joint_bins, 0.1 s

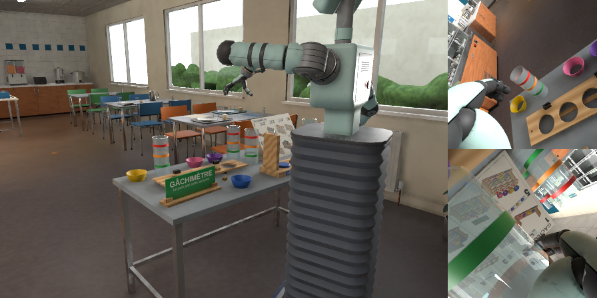R joints -17 47 -19 71 -85 -52 84, 314 -620 182, 43 -90 -3, 90 43 1, 81, tips 11 -7 104, 18 89 102, 3 89 104. L joints 91 33 -76 102 90 -104 123, 467 -17 470, 0 0 -100, -100 0 0, 81, tips 12 31 88, 18 -110 89, 3 -111 91. Torso joints 432. Base. Camera -363 1345 621, 54 -80 -25, -83 -56 -1

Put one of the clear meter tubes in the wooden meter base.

128 127 128 127 127 126 129 215 128 128 128 128 128 128 128 128 128 128 128 128 128 128 128 128 255 128 128 128 128 128 128 128 128 128 128 128 128 128
